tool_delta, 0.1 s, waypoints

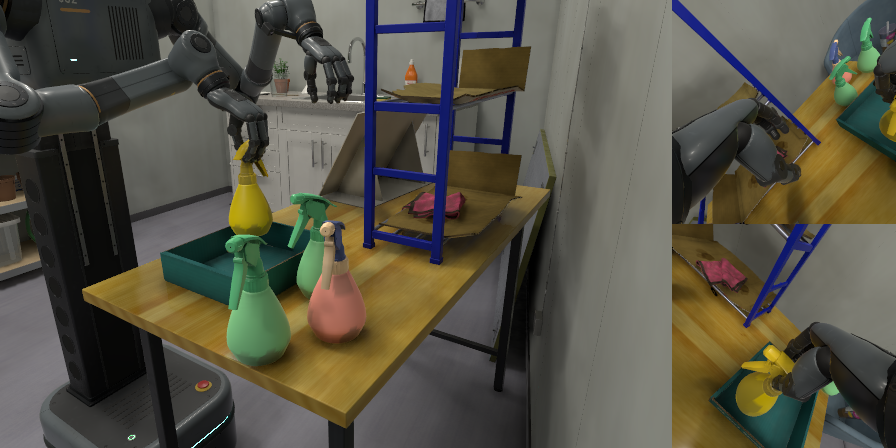R -179 189 964, 0 100 2, 92 1 -39, 11, tips 17 31 123, 25 58 125, 6 57 124, -13 55 121. L -29 88 1115, 4 100 -4, -66 6 75, 52, tips 17 -13 123, 27 -81 124, 6 -81 124, -16 -81 121. Base. Camera 413, 0 34 94, 100 1 0

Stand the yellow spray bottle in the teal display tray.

R499501523500498504489t504533485i498479491m500491496r500496499 L500500500501500501501t500500500i500501500m500500500r500500500 B501500500
